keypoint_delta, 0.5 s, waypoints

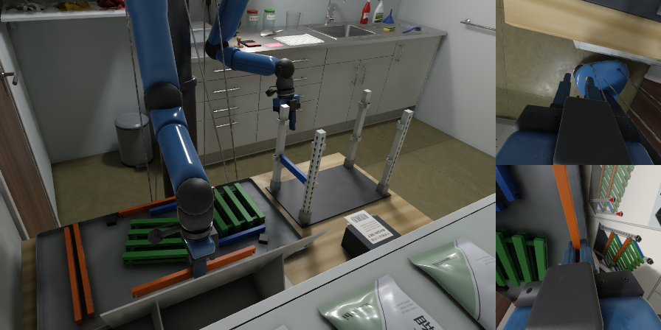R -85 668 539, 0 100 -1, 46 0 -89, 12. L 188 616 1184, 16 97 -20, -86 4 -50, 29. Base. Camera 730, 3 56 83, 100 -5 0

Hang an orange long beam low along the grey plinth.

R571415601517500495510500517 L500500501 B500500500
